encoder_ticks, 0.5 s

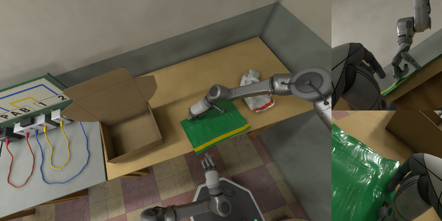R joints 88 29 -126 72 1 25 80, 644 14 824, 1 1 -100, 2 100 1, 17, tips 16 27 122, 17 74 123, 7 47 80, -11 43 71. L joints 22 31 -98 101 -79 -97 111, 413 52 818, 88 -5 -47, -47 3 -88, 31, tips 14 -18 123, 16 -84 125, 6 -47 81, -11 -44 71. Torso joints 738. Base. Camera 343 195 1693, 43 -2 -90, -30 -94 -12
3046,2382,614,2870,2065,2336,2958,17,16,27,122,17,74,123,7,47,80,-11,43,71,2304,2396,930,3203,1149,945,3311,31,14,-18,123,16,-84,125,6,-47,81,-11,-44,71,738,0,0,2048

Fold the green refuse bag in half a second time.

3042,2380,613,2867,2065,2337,2957,20,15,26,124,16,77,125,7,47,80,-11,43,71,2324,2423,953,3202,1173,975,3335,32,14,-17,124,16,-85,126,6,-47,81,-11,-44,71,738,0,0,2048
